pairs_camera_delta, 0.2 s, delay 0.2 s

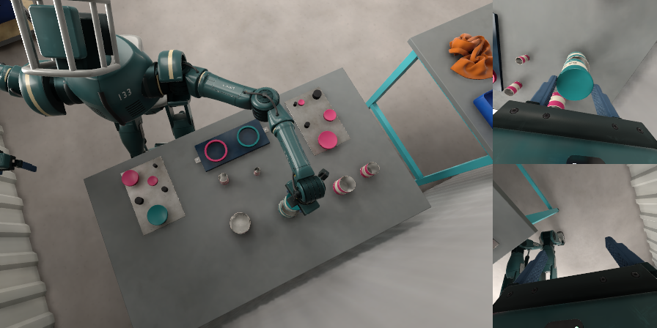R -826 22 1003, 0 26 97, -100 9 -3, 110. L 168 121 942, -1 26 97, 51 83 -22, 66. Base. Camera 1146, 0 -26 -97

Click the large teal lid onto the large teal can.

R: position x=+0 y=+0 z=+0 | L: position x=+12 y=-4 z=+5 rotation rx=+0.1 ry=+0.2 rz=-0.1 grip=-10 | base forward=+0 left=+0 turn_left=+0.0
